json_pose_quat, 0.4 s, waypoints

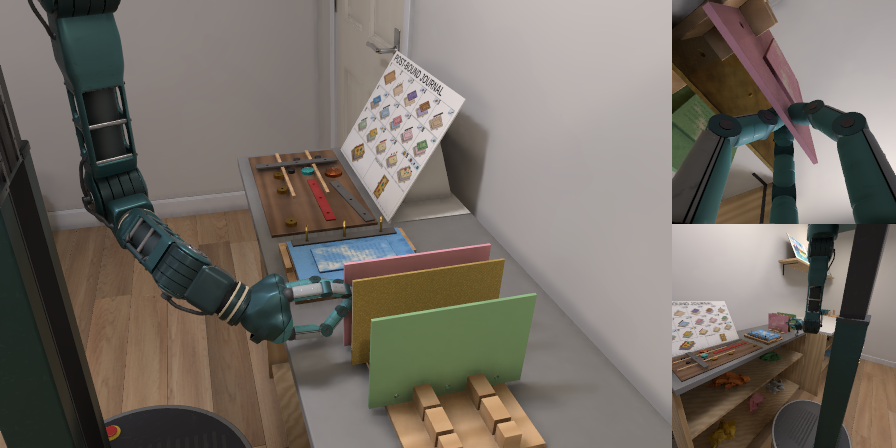R 405 -262 104, 100 0 0, 0 50 87, 0, tips 0 -6 151, 11 6 152, -5 3 151. Base. Camera 212 -948 630, 21 84 -49, 97 -25 0
{"arm": {"position": [0.405, -0.262, 0.104], "rotation": [0.611, 0.353, 0.614, 0.354], "gripper": 0.000, "thumb": [0.000, -0.006, 0.151], "index": [0.011, 0.006, 0.152], "middle": [-0.005, 0.003, 0.151]}, "base": [0.000, 0.000, 0.000]}

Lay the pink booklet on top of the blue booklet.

{"arm": {"position": [0.405, -0.262, 0.164], "rotation": [0.613, 0.353, 0.611, 0.355], "gripper": 0.039, "thumb": [0.000, 0.023, 0.130], "index": [-0.025, -0.015, 0.120], "middle": [0.027, -0.016, 0.118]}}
